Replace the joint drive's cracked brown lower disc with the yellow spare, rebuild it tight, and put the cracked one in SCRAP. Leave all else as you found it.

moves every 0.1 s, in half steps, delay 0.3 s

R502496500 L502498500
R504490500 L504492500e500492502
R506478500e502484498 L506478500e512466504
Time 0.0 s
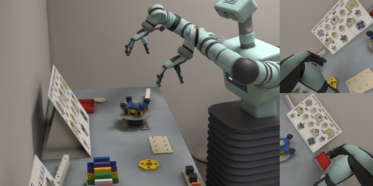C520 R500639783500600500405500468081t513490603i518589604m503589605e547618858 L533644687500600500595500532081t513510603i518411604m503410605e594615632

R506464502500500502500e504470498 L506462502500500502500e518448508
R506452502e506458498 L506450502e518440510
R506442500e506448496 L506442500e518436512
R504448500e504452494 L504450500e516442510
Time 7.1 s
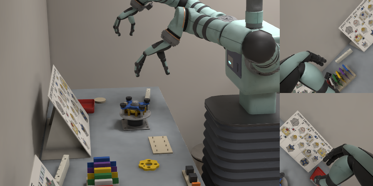C520 R487608743500600499401500488038t513514604i518565605m503564605e552583805 L514612617500600500599500512081t513510603i518411604m503410605e586576563

R529514439449512475500e500512504
R534510429437518465500e500518506
R538504423429524456500e498520504
R542490421421530446500e502522508
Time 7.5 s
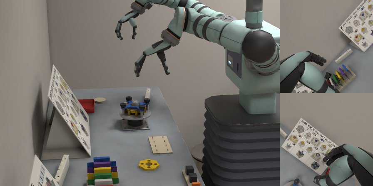C520 R490611733510596473401509493038t513514604i518565605m503564605e553585806 L514612617500600500599500512081t513510603i518411604m503410605e586576563

R540476423412536432500e502526508
R532462431408544416500e504522508
R517452444406550402500e504524508
R499446462405554388500e504532510
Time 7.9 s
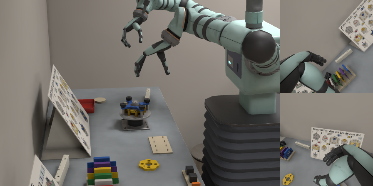C520 R499610715528559424409542499038t513514604i518565605m503564605e553589807 L514612617500600500599500512081t513510603i518411604m503410605e586576563

R478450485405556376500e506530510 Le498500500
R456466507405558366500
R441490529407560358500
R433518548406560354500
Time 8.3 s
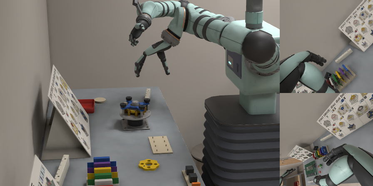C520 R500597703505477403459588477038t513514605i518565605m503564605e554594809 L514612617500600500599500512081t513510603i518411604m503410605e586576563

R435552560408560354500
R446584565411562358500
R464608569415564362500
R488622568421566370500e512520508
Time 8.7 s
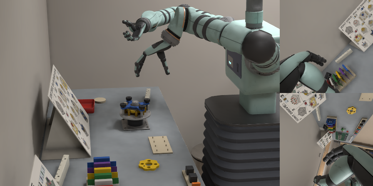C520 R484597712424460449524556420038t513514605i518565605m503564605e556600811 L514612617500600500599500512081t513510603i518411604m503410605e585576563

R512628564431568380500
R531626555439568389500
R549618547448566401500
R559604541458564411500
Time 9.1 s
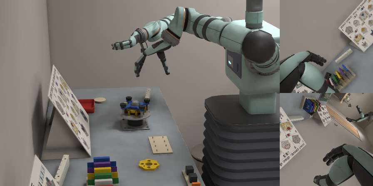C520 R477629730412548501485474405038t513514605i518565605m503564605e559605813 L514612617500600500599500512081t513510603i518411604m503410605e585577563

R563588535468558423500e508514504
R563570527476550437500e508514504
R559554521483542448500e506510502
R548540517489534458500e504508502
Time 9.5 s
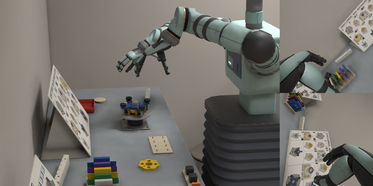C520 R491654740465593505426476437038t513514605i518565605m503564605e562608815 L514612617500600500599500512081t513510603i518411604m503410605e585576563

R536526511493524470500e500508498
R522514505498514482500
R510504502
hold
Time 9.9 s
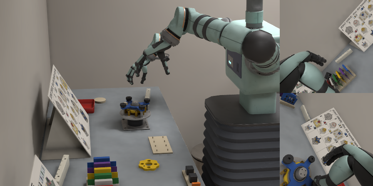C520 R501664743495600500409495459038t513514605i518565605m503564605e564610815 L514612617500600500599500512081t513510603i518411604m503410605e585576563

hold
R506502502500512500500
R510508504500526500500
R514516506500540500500
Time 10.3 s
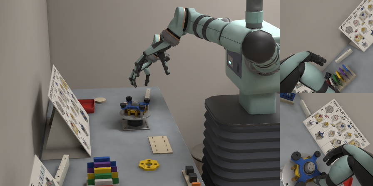C520 R503665743500600500407500463038t513514605i518565605m503564605e563610815 L514612617500600500599500512081t513510603i518411604m503410605e585576563

R516524508500556500500
R520528510502566500500
R522530509502572500500
R520528508502568500500
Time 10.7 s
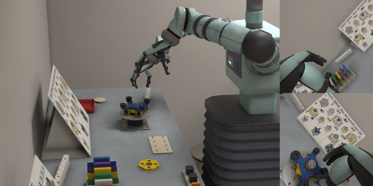C520 R506669745501600499400500493038t513514605i518565605m503564605e562615814 L514612617500600500599500512081t513510603i518411604m503410605e585576563

R518524508502558502500
R514518506502544502500
R510510504502528500500
R506504502502514500500
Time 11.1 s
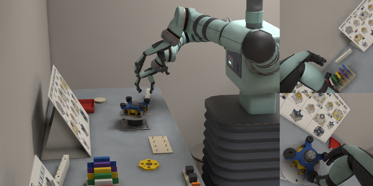C520 R509675746500600499407501537038t513514605i518565605m503564605e556625808 L514612617500600500599500512081t513510603i518411604m503410605e585576563

hold
hold
hold
R502506500t500502500
